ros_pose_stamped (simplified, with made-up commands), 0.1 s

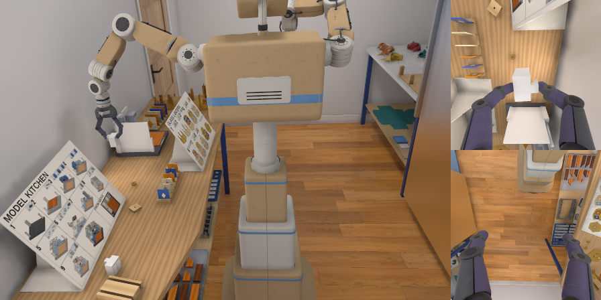R 393 -119 398, 0 0 -100, 0 100 0, 126, tips 0 -74 146, 0 74 147. L 27 683 255, 0 0 -100, -6 100 0, 35, tips 0 26 145, 0 -25 146. Base. Camera -1371 0 959, 87 11 -49, 9 -99 -7
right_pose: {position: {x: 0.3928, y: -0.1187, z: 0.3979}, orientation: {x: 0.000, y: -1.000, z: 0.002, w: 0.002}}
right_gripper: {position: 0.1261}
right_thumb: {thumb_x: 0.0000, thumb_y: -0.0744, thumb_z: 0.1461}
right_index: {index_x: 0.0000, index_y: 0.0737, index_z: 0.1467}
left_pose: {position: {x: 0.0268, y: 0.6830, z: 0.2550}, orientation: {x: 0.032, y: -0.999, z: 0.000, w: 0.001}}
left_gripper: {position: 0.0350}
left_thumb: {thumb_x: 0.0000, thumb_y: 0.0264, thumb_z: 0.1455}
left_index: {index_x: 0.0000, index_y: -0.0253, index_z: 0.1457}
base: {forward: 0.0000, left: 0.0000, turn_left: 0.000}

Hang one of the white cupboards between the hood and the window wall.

right_pose: {position: {x: 0.3914, y: -0.1191, z: 0.3985}, orientation: {x: 0.000, y: -1.000, z: 0.002, w: 0.002}}
right_index: {index_x: 0.0000, index_y: 0.0736, index_z: 0.1468}
left_pose: {position: {x: 0.0253, y: 0.6826, z: 0.2553}, orientation: {x: 0.032, y: -0.999, z: 0.000, w: 0.001}}
left_gripper: {position: 0.0205}
left_thumb: {thumb_x: 0.0000, thumb_y: 0.0099, thumb_z: 0.1405}
left_index: {index_x: 0.0000, index_y: -0.0022, index_z: 0.1377}
base: {forward: 0.0393, left: 0.0065, turn_left: 0.003}
